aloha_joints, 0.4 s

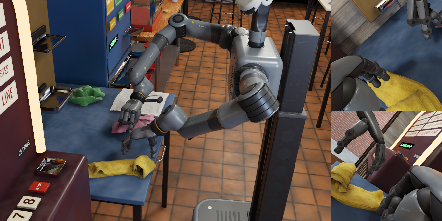R joints 91 42 -104 90 -141 -14 -126, 526 121 842, 14 51 -85, 21 82 53, 0, tips 24 44 81, 24 47 124, 6 44 75, -13 40 67. L joints 83 110 -123 142 11 -31 85, 457 275 850, 11 -1 -99, -98 18 -11, 85, tips 17 4 124, 28 -97 124, 6 -97 124, -17 -98 121. Torso joints 573. Base. Camera 279 1497 1705, 6 -87 -48, -100 -9 3
[1.457, 1.925, -2.140, 2.476, 0.190, -0.535, 1.490, 0.88, 0.017, 0.004, 0.124, 0.028, -0.097, 0.124, 0.006, -0.097, 0.124, -0.017, -0.098, 0.121, 1.580, 0.737, -1.813, 1.570, -2.465, -0.251, -2.204, 0.00, 0.024, 0.044, 0.081, 0.024, 0.047, 0.124, 0.006, 0.044, 0.075, -0.013, 0.040, 0.067, 0.573, 0.000, 0.000, 0.000]

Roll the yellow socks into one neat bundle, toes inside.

[1.401, 1.965, -2.169, 2.467, -0.077, -0.475, 1.651, 0.88, 0.017, 0.004, 0.124, 0.028, -0.096, 0.124, 0.006, -0.097, 0.124, -0.017, -0.098, 0.121, 1.604, 0.711, -1.844, 1.539, -2.488, -0.302, -2.171, 0.00, 0.024, 0.044, 0.080, 0.023, 0.048, 0.124, 0.006, 0.044, 0.075, -0.013, 0.041, 0.067, 0.573, 0.000, 0.000, 0.000]
